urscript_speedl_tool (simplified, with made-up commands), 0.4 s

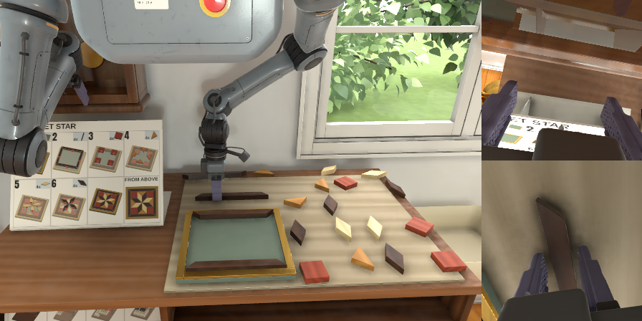R -74 565 968, 0 100 0, -5 0 100, 36. L -496 272 990, -3 83 56, 100 0 5, 94. Base. Camera 595, 0 42 91, 100 0 0

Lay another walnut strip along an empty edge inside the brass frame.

right: speedl(in_tool([0.000, 0.001, 0.001, 0.00, 0.00, 0.00]), a=5)
right: rq_move(221)
left: speedl(in_tool([0.000, 0.000, 0.000, 0.00, 0.00, 0.00]), a=5)
left: rq_move(0)
set_base([0.000, 0.000, 0.000])
